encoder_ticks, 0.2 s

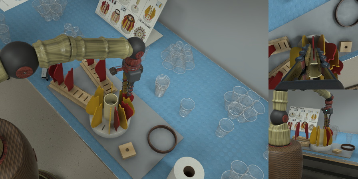R joints -3 4 71 37 0 69 7, 674 30 1062, -2 0 -100, -7 -100 0, 14. Torso joints 284. Base. Camera 293 -598 2096, 32 49 -81, 90 -44 9
2018,2095,2853,2465,2047,2834,2124,14,284,0,0,2048

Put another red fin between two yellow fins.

2005,2076,2833,2472,2051,2863,2125,14,284,0,0,2048
